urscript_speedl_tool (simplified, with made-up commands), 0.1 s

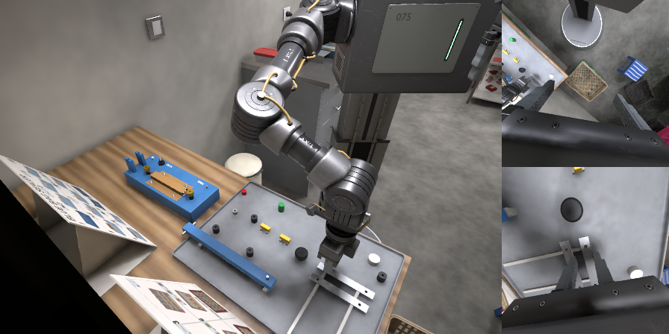R 190 657 407, 0 100 1, 60 -1 80, 30. L 536 249 600, 0 100 0, 100 0 -5, 110. Camera 714, -2 64 77, 100 2 0

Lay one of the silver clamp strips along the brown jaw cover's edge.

right: speedl(in_tool([-0.097, 0.007, 0.052, 0.00, 0.00, 0.00]), a=5)
right: rq_move(185)
left: speedl(in_tool([0.000, 0.000, 0.000, 0.00, 0.00, 0.00]), a=5)
left: rq_move(0)
